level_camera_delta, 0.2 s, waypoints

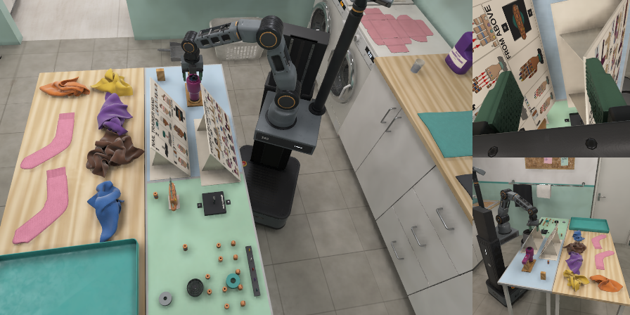R -131 1040 1157, -1 100 1, 99 1 16, 63. Base. Camera 1347, 6 83 56, 100 -7 0

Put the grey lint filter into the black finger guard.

R501496483499500500500 B500500500
